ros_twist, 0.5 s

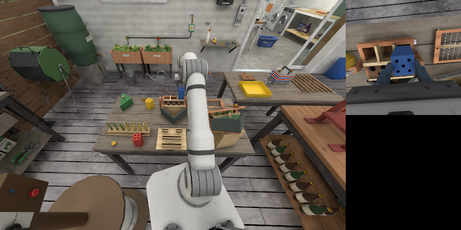R 732 -175 199, -1 -1 -100, -32 -95 1, 51. Base. Head -17 50. Camera -2 127 789, 62 -19 -76, -29 -96 0

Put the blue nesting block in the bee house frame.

twist: {linear: {x: 0.000, y: 0.000, z: -0.038}, angular: {x: 0.00, y: 0.00, z: 0.00}}
gripper: {position: 0.042}
cmd_vel: {linear: {x: 0.000, y: 0.000}, angular: {z: 0.000}}
head: {pan: 0.00, tilt: 0.00}
